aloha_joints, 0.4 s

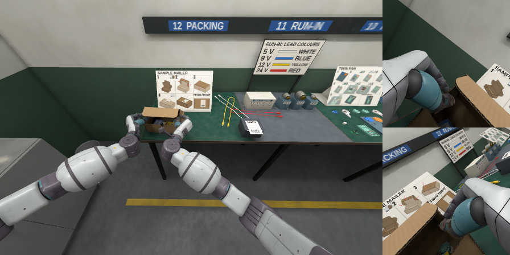R joints 48 9 -54 96 -52 -76 146, 785 73 115, 90 33 -28, 38 -91 17, 0, tips 23 52 153, 24 73 154, 9 56 79. L joints 51 53 -54 106 -32 -53 166, 805 290 115, 85 -44 -29, -49 -85 -16, 0, tips 25 -45 154, 24 -71 155, 9 -55 79. Torso joints 482. Base. Head 0 46. Camera 195 0 646, 70 0 -72, 0 -100 0
[0.884, 0.922, -0.940, 1.853, -0.567, -0.930, 2.891, 0.00, 0.025, -0.045, 0.154, 0.024, -0.071, 0.155, 0.009, -0.055, 0.079, 0.842, 0.153, -0.942, 1.677, -0.915, -1.322, 2.549, 0.00, 0.023, 0.052, 0.153, 0.024, 0.073, 0.154, 0.009, 0.056, 0.079, 0.482, 0.000, 0.000, 0.000, 0.002, 0.802]

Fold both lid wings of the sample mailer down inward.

[0.885, 0.922, -0.941, 1.852, -0.565, -0.927, 2.890, 0.15, 0.021, -0.030, 0.153, 0.022, -0.087, 0.155, 0.009, -0.054, 0.086, 0.842, 0.155, -0.942, 1.678, -0.905, -1.316, 2.543, 0.00, 0.021, 0.066, 0.148, 0.026, 0.060, 0.149, 0.009, 0.056, 0.079, 0.482, 0.000, 0.000, 0.000, 0.003, 0.803]
